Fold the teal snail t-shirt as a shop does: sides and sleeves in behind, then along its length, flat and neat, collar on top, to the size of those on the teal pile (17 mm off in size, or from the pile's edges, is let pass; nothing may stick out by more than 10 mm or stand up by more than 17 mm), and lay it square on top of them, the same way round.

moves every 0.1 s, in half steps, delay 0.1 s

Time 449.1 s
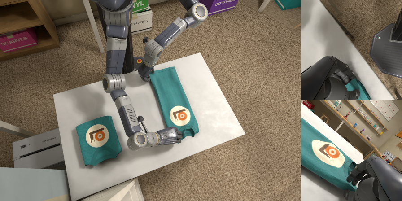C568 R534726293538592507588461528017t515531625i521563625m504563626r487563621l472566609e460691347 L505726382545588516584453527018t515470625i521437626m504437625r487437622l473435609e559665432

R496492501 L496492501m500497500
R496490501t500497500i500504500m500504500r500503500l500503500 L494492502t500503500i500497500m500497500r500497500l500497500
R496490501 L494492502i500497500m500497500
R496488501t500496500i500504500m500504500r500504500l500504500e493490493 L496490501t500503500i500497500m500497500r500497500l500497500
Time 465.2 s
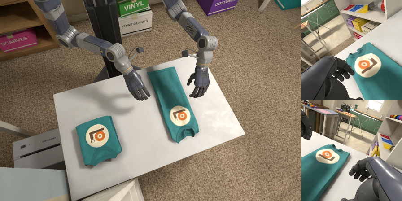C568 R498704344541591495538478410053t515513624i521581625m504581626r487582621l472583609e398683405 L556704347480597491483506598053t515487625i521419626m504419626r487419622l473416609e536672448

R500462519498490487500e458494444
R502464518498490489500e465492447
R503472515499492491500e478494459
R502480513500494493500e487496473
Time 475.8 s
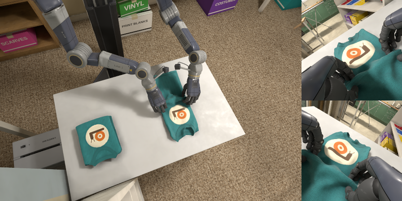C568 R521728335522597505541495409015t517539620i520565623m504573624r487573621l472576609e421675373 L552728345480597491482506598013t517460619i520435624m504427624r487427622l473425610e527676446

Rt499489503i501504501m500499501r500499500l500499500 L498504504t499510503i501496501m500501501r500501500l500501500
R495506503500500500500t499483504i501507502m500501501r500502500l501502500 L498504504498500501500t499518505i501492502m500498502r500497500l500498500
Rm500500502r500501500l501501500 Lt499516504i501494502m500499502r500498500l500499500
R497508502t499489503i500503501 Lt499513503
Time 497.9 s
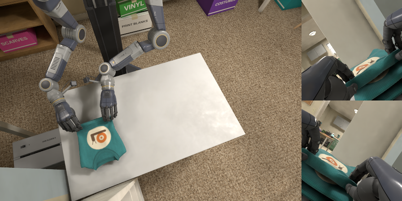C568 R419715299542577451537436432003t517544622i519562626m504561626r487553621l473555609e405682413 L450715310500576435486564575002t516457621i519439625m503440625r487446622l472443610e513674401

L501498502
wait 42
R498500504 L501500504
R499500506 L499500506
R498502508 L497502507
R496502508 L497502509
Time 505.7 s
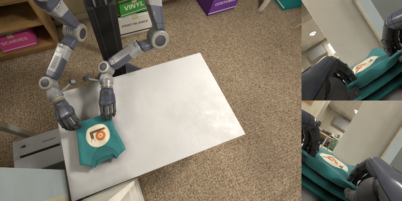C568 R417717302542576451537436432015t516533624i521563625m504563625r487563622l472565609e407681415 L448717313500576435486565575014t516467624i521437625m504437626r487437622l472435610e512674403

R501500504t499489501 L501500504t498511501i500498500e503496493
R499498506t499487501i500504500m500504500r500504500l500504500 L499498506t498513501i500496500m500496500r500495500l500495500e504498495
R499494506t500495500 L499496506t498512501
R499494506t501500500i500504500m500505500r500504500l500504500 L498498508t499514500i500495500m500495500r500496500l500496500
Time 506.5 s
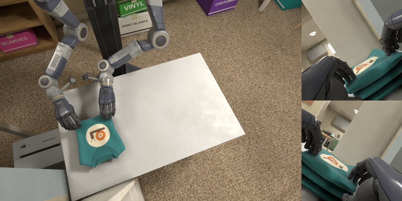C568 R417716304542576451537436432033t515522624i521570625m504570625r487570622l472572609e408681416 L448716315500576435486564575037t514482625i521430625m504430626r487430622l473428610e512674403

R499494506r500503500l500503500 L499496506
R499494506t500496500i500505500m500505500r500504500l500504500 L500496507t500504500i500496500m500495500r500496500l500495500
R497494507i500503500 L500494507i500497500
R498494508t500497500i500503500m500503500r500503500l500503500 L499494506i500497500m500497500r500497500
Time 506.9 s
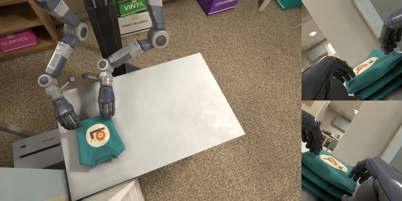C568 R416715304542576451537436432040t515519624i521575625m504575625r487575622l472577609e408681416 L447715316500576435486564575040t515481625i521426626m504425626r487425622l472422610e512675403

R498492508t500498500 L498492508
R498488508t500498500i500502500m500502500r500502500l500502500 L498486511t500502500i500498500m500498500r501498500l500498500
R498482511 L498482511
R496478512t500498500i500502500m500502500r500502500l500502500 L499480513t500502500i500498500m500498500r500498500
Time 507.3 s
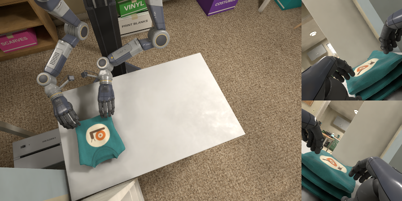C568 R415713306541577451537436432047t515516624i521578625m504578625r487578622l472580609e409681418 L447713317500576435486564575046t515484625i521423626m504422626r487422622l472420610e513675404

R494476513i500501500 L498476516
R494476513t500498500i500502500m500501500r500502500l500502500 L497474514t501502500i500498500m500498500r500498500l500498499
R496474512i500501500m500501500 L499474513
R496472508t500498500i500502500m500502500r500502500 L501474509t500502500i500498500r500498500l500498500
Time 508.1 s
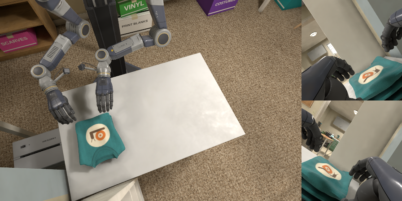C568 R413703309541577451537437432054t515513624i521581625m504582625r487582622l472584609e410680420 L447702321500577436486564576054t515487625i521419625m504419626r487418622l472416609e515676407

R498472497508502504500i500501500r500501500 L507472500508498502500r500499500
R498472497511500505500t500498500i500502500r500502500l501501500 L507472500514498503500t500502500i500498500m501498500r500498500l501499500
R495472496514500507500i500501500m500501500 L506474498517498503500r500499500
R496474493517502508500t500498500i500502500m500502500r500502500l500502500 L509474496518498505500t500502500m500498500r500498500l500499500
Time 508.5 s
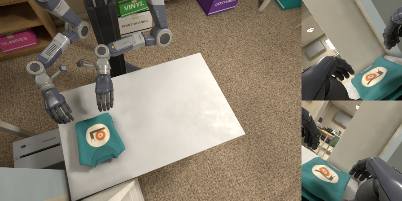C568 R413697308538581456538443428057t515511624i521583625m504583625r487584622l472585609e409680418 L448696321499581442484557580057t515489625i521417626m504417626r488416622l472415609e516675406

R497474492517502508500 L509474496518498505500l500499500
R499476491518502509500t500498500i500502500m500502500r500502500l500502500 L511476495521496506500t500502500i500498500m500498500r500498500
R499478488521502510500 L511478495522496505500
R499478488521502510500t501498500i500502500m500502500l500501500 L513478494522498505500t500502500i500498500m500498500r500498500l501500501
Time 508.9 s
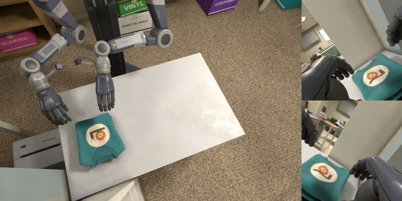C568 R412692307532589467541456420061t514509624i521585625m504585625r487586622l472588609e405682412 L450692320497589454480544588061t515491625i521416626m504415626r487414622l472413609e516673402

R499480488521502510500i500501500 L512482492523498506500r500499500
R498482487521502510500t500498500i500502500r500502500l500501500 L512484492523498506500t500502500i500498500m500498500r500498500l500498500e501478466
R498484487521502510500i500501500 L511484491522498505500r500499500
R500488486519502511500t500498500i500502500m500502500r500502500l500502499 L512486490522498505500t500502500m500498500r500498500l499497499
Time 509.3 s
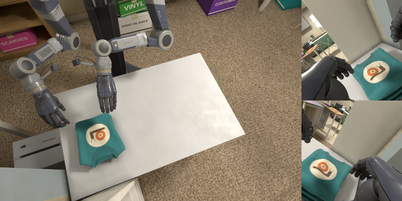C568 R411688304524595482542473413065t515507624i521587625m504587625r487587622l472589609e399683400 L452688319493595471477527594064t515493625i521413626m504413626r487413622l473412610e516670396

R501490487517502508500 L511488491521498506500
R501490490514502507500t500498500i500502500m500502500r500502500e475492454 L512490492517498503500t500502500i500498500r500498500l500498499
R502492492512500507500 L510494493514498503500m500499500
R500494493509500506500 L507494496509498503500
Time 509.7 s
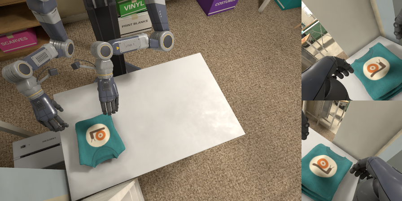C568 R411686301517598496542489410068t515505624i521589625m504589625r487589622l473588610e393682389 L455686317490599486475511596068t515495625i521412626m504411626r487411622l473411609e515666390

L504496499
hold
L502500503500500500500
hold
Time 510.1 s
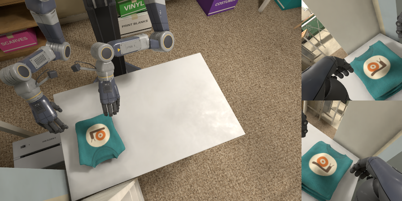C568 R410685300514599500542494410070t515505624i521589625m504589625r487590622l473588610e392681385 L455685316489599490474506596070t515495625i522411626m504411626r487410622l473412610e515665389

L501498502
R501496502
Re496506491 Le500504493
Re496514486 Le501510490
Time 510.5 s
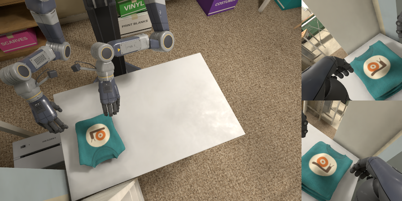C568 R410685300514599499542493410070t515505624i521589625m504589625r487590622l473588610e392681385 L455685316489599491474506596070t515495625i522411626m504411626r487410622l473412610e515665389

Re495518482 Le499512488
Re493520478 L499496503e498514487
Re491524475 Le497518485
Re490526473 Le498520482
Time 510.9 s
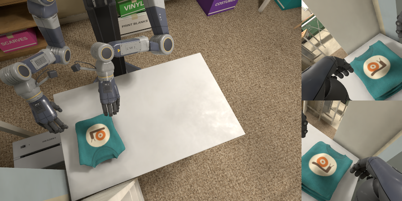C568 R410685300514599499542493410070t515505624i521589625m504589625r487590622l473588610e391685382 L455685316489599491475506596070t515495625i522411626m504411626r487410622l473412610e515667386

Re490526471 Le498520482
Re489526469 Le497520481
Re490526466 Le497520481
Re488526464 Le495520482
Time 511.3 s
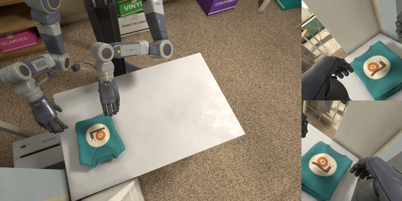C568 R410685300514599499542493410070t515505624i521589625m504589625r487590622l473588610e389691376 L455685316489599490474506596070t515495625i521411626m504411626r487410622l473412610e515672383

Re488524464 Le495520482
Re488522464 Le495520482
Re490522466 Le495518482
Re491518468 Le496516483
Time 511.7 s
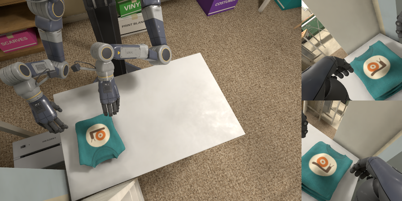C568 R410685300514599499542493410070t515505624i521589625m504589625r487590622l473588610e386697369 L455685316489599490474506596070t515495625i521411626m504411626r487410622l473412610e514677378

Re493516471 Le496514486
Re495512474 Le497512488
Re497510481 L502500503e496510491
R501500502e497508485 Le498508494
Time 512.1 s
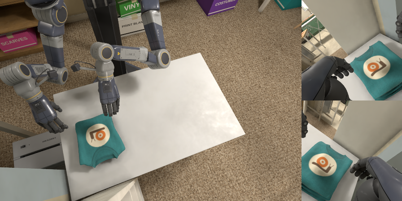C568 R410685300514599499542493410070t515505624i521589625m504589625r487590622l473588610e385701362 L455685316489599490475506596070t515495625i522411626m504411626r487410622l473412610e513680375

Re498506489 L501500502
hold
hold
hold
L506502501498502501500
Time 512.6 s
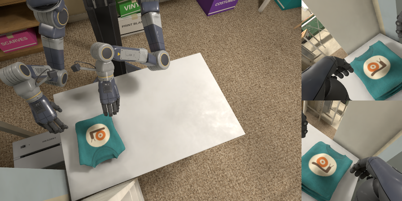C568 R410685300514599499542493410070t515505624i521589625m504589625r487590622l473588610e384702360 L455685316489599491475506597070t515495625i521411626m504411626r487410622l473412610e512681374

L510502501496504501500t500499500i500501500m500501500r500501500l499497499
L512502499496506501500t500497500i499502500
L513502498496508501500t500499500m500502500r500502500l499498499
L515504497494508502500t500497500i500502500
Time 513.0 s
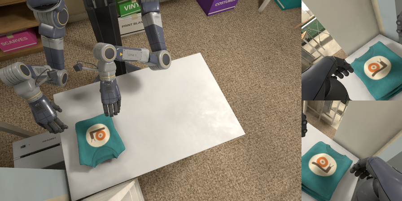C568 R410685300514599499542493410070t515505624i521589625m504589625r487590622l473588610e384702360 L457685315488599489477508597068t515495625i521411626m504411626r487411622l473412610e514683375

L517504496491508501500t501490500i500506500m500504500r500502500l499499500
L518504495491510501500t500499500i500501500m500501500
L518506495491512501500t500493500i500505500m500504500r500502500
L521506496491512501500t499504500i500499500m500500499l500497499
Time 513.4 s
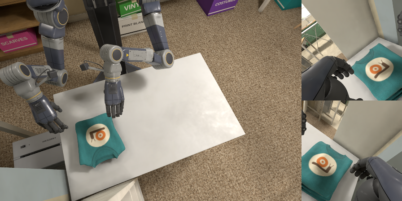C568 R410685300514599499542493410070t515505624i521589625m504589625r487590622l473588610e384702360 L460686314487598484484514598058t516488625i521416626m504414626r487413622l472412610e519686379

L521506496489514502500t500501500i500500499m500501500r500502500l500501500
L522506493489514502500t500503499i500498500r500501500l500499499
L522508493489514502500t500502499i501500500r500502500l500502500
L522508493489514502500t500496499i500503500m500502499r500501500
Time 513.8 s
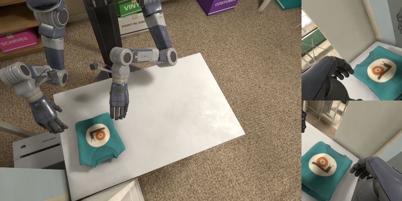C568 R410685300514599499542493410070t515505624i521589625m504589625r487590622l473588610e384702360 L465688312484596478494521598060t515490625i521416625m504415625r487414622l473414610e524690385

L522510490489514502500t500499500i500501500m500501500r500502500
L522510490488516503500t500494500i500503500m500502500l499498499
L521510488487516502500t500499500i500501500m500500501r500502500l499497498
L518512488487516502500t500501500m500501500l499498498
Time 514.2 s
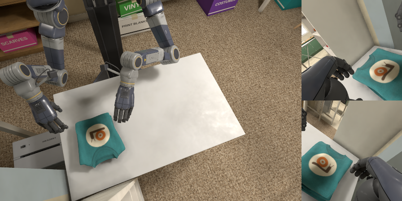C568 R410685300514599499542493410070t515505624i521589625m504589625r487590622l473588610e384702360 L469690309479594473505529596056t515488624i521417625m504417625r488416622l473417611e529695393

L516514487487518502500t500500501r500502500l499496498
L514514486487518502500t500501500i500501500m500502499r500501500l500500499
L514514486488518503500m500501500r500502500l500500499
L512514485488518503500t500495499i500503500m500501500r500501500l500502500
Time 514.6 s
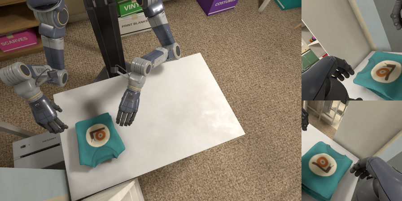C568 R410685300514599499542493410070t515505624i521589625m504589625r487590622l473588610e384702360 L472693306474591466518539591054t515488625i521418625m504418625r488418622l472415609e531698400

L509514484485520503500t500498500i500502500m500502500r500502500l500502500e520498516
L508514483483520504500t500495500i500503500
L511514481483522504500t500500501i500501500m500503500r500502500l500502500
L509516482482524502500t500497500i500502500m500501500
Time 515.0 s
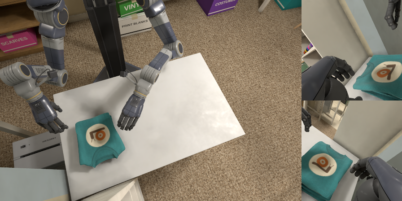C568 R410685300514599499542493410070t515505624i521589625m504589625r487590622l473588610e384702360 L474696301467586461530549582049t515485624i521421625m504420625r488420622l473417609e535698404

L509516482482522502500t500501500i500501500m500502500r500502500l500502500
L511516481482522502500
L509516482484522501500t500501500m500499500r500502500l500502500
L509516482485520503500t500495500i500502500m500501500
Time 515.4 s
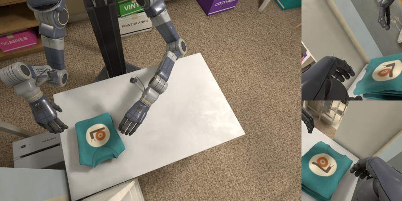C568 R410685300514599499542493410070t515505624i521589625m504589625r487590622l473588610e384702360 L476700296458580457542559569047t515484624i521422625m504422625r488422622l473419609e539696404

L506518484485520503500t500498500m500502500r500502500l500502500
L507518486487518502500t500494499i500503500r500501500
L506516487489514502500t499500500i500501500m500503500r500502500l500502500
L506518487489512502500t500497500i500502500m500501500r500501500l500501500
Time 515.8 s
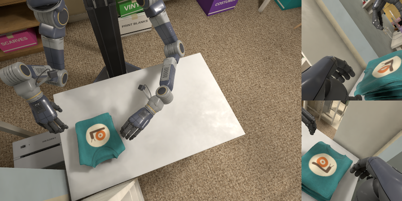C568 R410685300514599499542493410070t515505624i521589625m504589625r487590622l473588610e384702360 L478704292451575455550566555042t515481624i521424625m504423625r488424622l473421609e535696401

L506518487491510501500t500501500i500501500m500502500r500502500l500502500
L504518488496506501500t500497500i500502500m500501500l500501500
L503516491496504501500t500501500i499500500m500499500r500502500l500502500
L502516492t500496500i500502500m500501500
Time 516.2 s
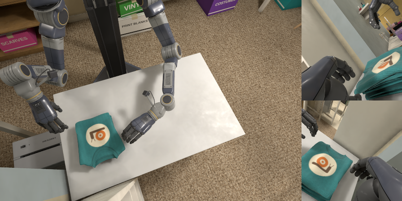C568 R410685300514599499542493410070t515505624i521589625m504589625r487590622l473588610e384702360 L479708288446571455553570548038t515479624i521426625m504425625r488425622l472423609e532696398

L502518492t500500501m500503500r500502500l500502500
L497518492t500496500i500502500m500501500
L493518493t500501500i500501500m500502500l500502500
L491518494t500500499r500501500l500501500
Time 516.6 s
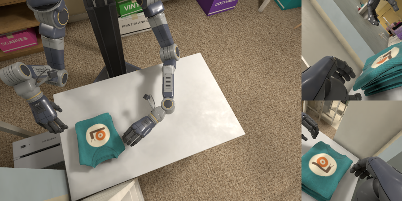C568 R410685300514599499542493410070t515505624i521589625m504589625r487590622l473588610e384702360 L479712286446571454553571546035t515477625i521428625m504427625r488427622l472425609e529696395

L494516494i500501500m500503500r500501500l500502500
L495512496t500495499i500502500m499500500r500501500l500501500
L495510496t500499500i500501500m500501500e498492489
L497506499t500496500i500502500
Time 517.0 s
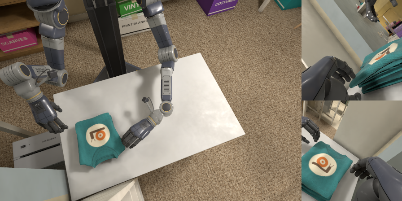C568 R410685300514599499542493410070t515505624i521589625m504589625r487590622l473588610e384702360 L478716284446571454554571546032t515477624i521429625m504429625r488428622l472427609e527696393

Lt500502501i501500500m500499500
Li500499500m500501500
Li500499500
hold
L498498501
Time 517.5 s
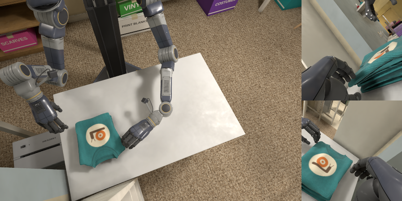C568 R410685300514599499542493410070t515505624i521589625m504589625r487590622l473588610e384702360 L477717284446571454554571546032t515476625i521430625m504430625r488429622l472427609e527695393

L494498499
L492498498
L488498496
L487498494
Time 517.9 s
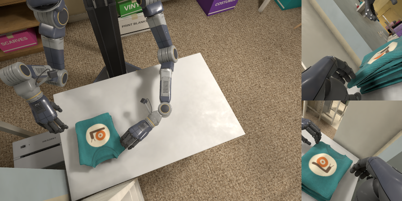C568 R410685300514599499542493410070t515505624i521589625m504589625r487590622l473588610e384702360 L476717283446571454554571546032t515476625i521430625m504430625r488429622l472427609e527695392

L484498494
L484496494
L484496494
L485498496
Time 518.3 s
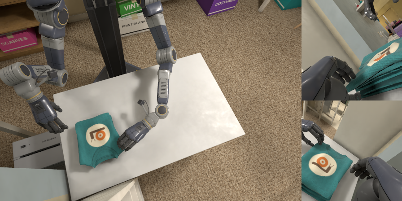C568 R410685300514599499542493410070t515505624i521589625m504589625r487590622l473588610e384702360 L472717281446571454554571546032t515476625i521430625m504430625r488429622l472427609e525695390

L488498496
L492498498
L496498501
L498500501
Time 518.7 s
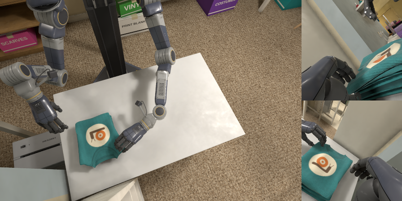C568 R410685300514599499542493410070t515505624i521589625m504589625r487590622l473588610e384702360 L470717280446571454554571546032t515476625i521430625m504430625r488429622l472427609e523694389

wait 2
Lt500499500r500502500l500502500
Lt500494499i500502500m500501500
L501496502t500497500i500503500m500503500r500504500l500503500
Lt500494499m500501500
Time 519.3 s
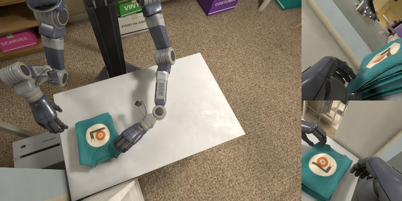C568 R410685300514599499542493410070t515505624i521589625m504589625r487590622l473588610e384702360 L469717279446571454554571546030t515475624i521430625m504430625r488430622l472428609e523694388

L499496503t501486496i500507498m500504499r500505500l500505500
Lt500497500i500502500m500501500r500504500l500505500
Lt500496499i500503500m500502500r500504500
Lt500499500i500502500m500501500l500503500
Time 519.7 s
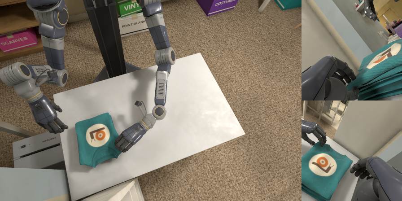C568 R410685300514599499542493410070t515505624i521589625m504589625r487590622l473588610e384702360 L469717279446571454554571546015t516464622i521436624m504433624r488435622l472433609e523694388

Lt501495499i500504499m500503500r500502500
Lr500502500l500502500
Lt500494498i500503499m500503499
Lt501491497i500505499m500504499r500502500l501502500
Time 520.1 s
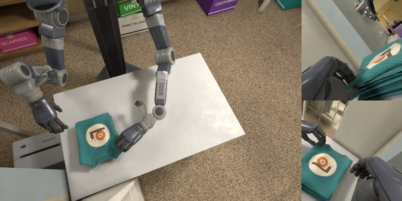C568 R410685300514599499542493410070t515505624i521589625m504589625r487590622l473588610e384702360 L469717279446571454554571546010t516462622i521439624m504436625r488438622l472436609e523694388

L501496502t501490497i500506499m500504499
Lt501486495i499509498m500505499r500502500l500502500
Lt501488495r500502500l500502500
L501498504t501488495i499510497m500504499r500503500l500502500
Lm500504499l500502500
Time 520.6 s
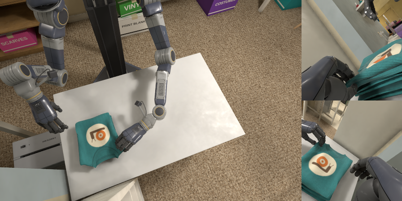C568 R410685300514599499542493410070t515505624i521589625m504589625r487590622l473588610e384702360 L469716279446571454554571546002t516457621i520440625m504440624r488441622l472439609e523694388

L501496502t501490496i500509497l500502500
L501496502t501487495i500511497m500504499r500501500
Lt502484493i500512496m500505498r500501500l500501500
Lt502481491i500514495m501506498l500501500
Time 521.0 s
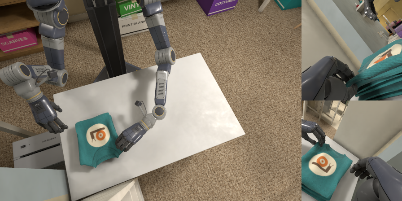C568 R410685300514599499542493410070t515505624i521589625m504589625r487590622l473588610e384702360 L469716279446571454554571546001t516457622i521440625m504441624r488443622l472441609e523694388

Lt502478489i499516493m501507497r500502500l500502500
L499496503
Lt502477489i499517494m500507497
hold
Lr500501500
Lt502477488i499519493m500508497r500502500l500501500
hold
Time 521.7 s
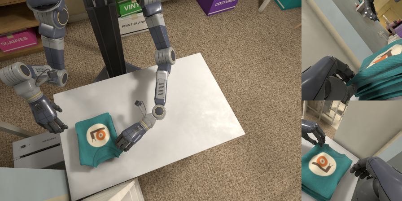C568 R410685300514599499542493410070t515505624i521589625m504589625r487590622l473588610e384702360 L469716279446571454554571546000t517456622i523440626m504442625r488446622l472444609e523694388

Lm500509497
Lt502476488l500501500
hold
Lr500501500l500501500
Lt501475487i497519492
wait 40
L498498501
L497498502
L494498502
L491498501
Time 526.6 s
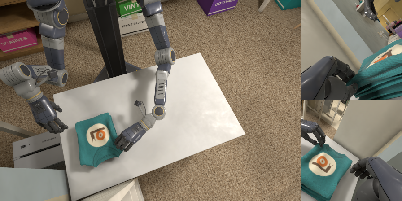C568 R410685300514599499542493410070t515505624i521589625m504589625r487590622l473588610e384702360 L469716279446571454554571546000t518456622i523440626m503443625r488447622l472445609e523694388

L491496501m501508496
L491498501
L490498499
L492498498
